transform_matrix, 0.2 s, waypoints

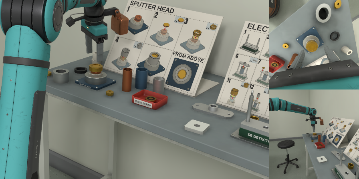R 689 475 111, 12 10 -99, 18 98 12, 66. Camera -289 -718 600, 66 66 -37, 72 -69 5
matrix: -0.977 0.176 0.119 0.689 0.188 0.977 0.098 0.475 -0.099 0.118 -0.988 0.111; gripper: 0.066

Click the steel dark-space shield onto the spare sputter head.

matrix: -0.970 -0.133 0.205 0.661 -0.086 0.972 0.220 0.489 -0.229 0.195 -0.954 0.141; gripper: 0.073
